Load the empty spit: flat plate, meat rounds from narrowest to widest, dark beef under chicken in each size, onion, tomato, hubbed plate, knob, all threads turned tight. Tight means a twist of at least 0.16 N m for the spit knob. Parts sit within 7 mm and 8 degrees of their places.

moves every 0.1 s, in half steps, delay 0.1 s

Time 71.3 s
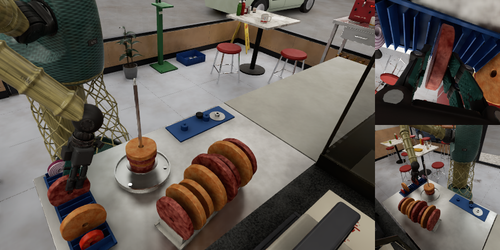C537 R417662380468592476561500421032e354521389

hold
R499498502500500500483
hold
hold
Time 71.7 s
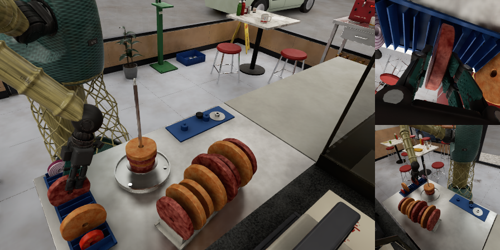C537 R417662380469592476561500421029e354521389

hold
hold
R500500500500500500493
hold
hold
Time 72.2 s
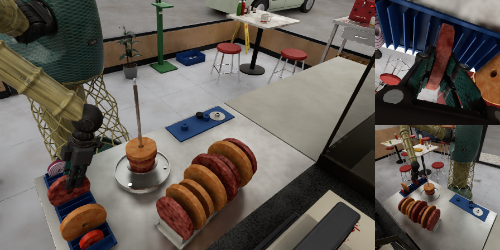C537 R417662380468592476561500421020e354521389

R499480502
R502458501498500499500
R506430500493502497500e473464515
R512410503487504495500e468454522
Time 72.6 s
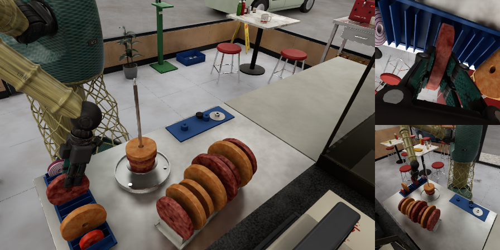C537 R417660379469592476561500421020e352518390

R519408501478506489500e476446529
R523416501472506485500e489442534
R528420500470508484500e501442537
R533420502470508484500e507446537
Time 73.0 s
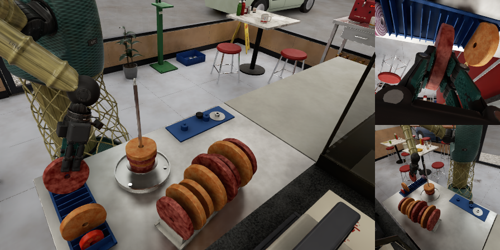C537 R421640379476590463557483420020e346507396

R536418506468508483500e514448540
R539416509468508483500e520446542
R544414515470508484500e526448544
R547412518467506485500e533448547
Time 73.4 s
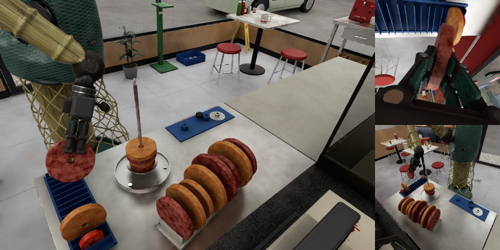C537 R428622380484582444548457424020e348495404

R548416525467506485500e541450550
R549418530468506483500e545452554
R549420534468506483500e551454556
R550422541467506485500e558456561
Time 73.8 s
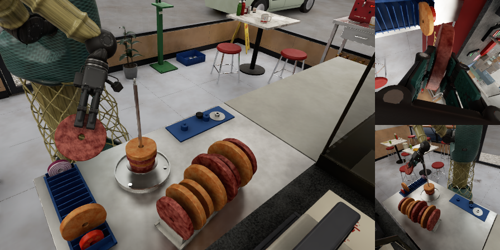C537 R439603385490567427537434435020e356484415

R550428548467506485500e565460564
R550434554467504485500e570462568
R548440559467504485500e576468570
R546448563465504484500e579474574
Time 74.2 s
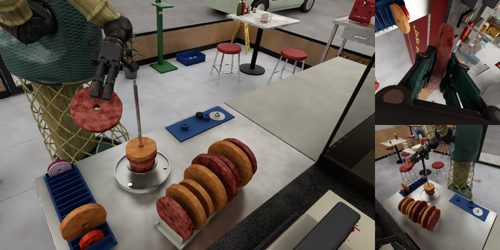C537 R450587395494548413525416452020e369475429

R545456567465502484500e582480577
R541464570467502485500e585486578
R536472572468502483500e589494580
R532482573468502483500e592504579
